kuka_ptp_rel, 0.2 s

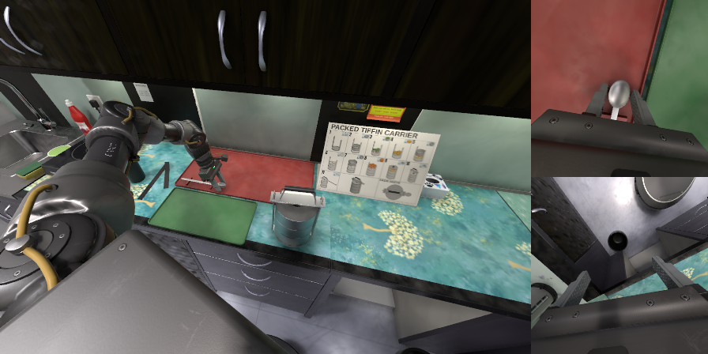R joints -5 132 -6 120 -57 30 128, 355 -523 327, 0 0 -100, 0 100 0, 110. L joints 87 58 -127 65 -42 30 -145, 523 549 21, 10 -30 -95, -94 -33 0, 41. Torso joints 804. Base. Head 33 44. Camera 119 44 664, 61 39 -69, 54 -84 0

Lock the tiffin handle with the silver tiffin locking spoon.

R: PTP_REL {A1 -0.06, A2 0.00, A3 0.02, A4 -0.05, A5 0.01, A6 0.01, A7 -0.02}
L: GRIP(19.8)
